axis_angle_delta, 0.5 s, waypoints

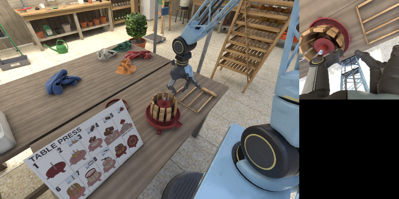R 485 -221 220, -4 -8 -100, -51 -86 9, 32, tips 0 -29 176, 30 124 158, 0 27 178, -30 119 162. Camera 219 372 744, 46 -55 -70, -76 -65 2

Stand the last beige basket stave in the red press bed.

position: -3.9 -13.9 -1.0; rotation: 0.11 -0.04 0.99 7.8; gripper: 3.6; thumb: 0.0 -0.2 0.0; index: 0.0 0.1 -0.1; middle: 0.0 0.2 0.0; ring: 0.0 0.6 -0.5
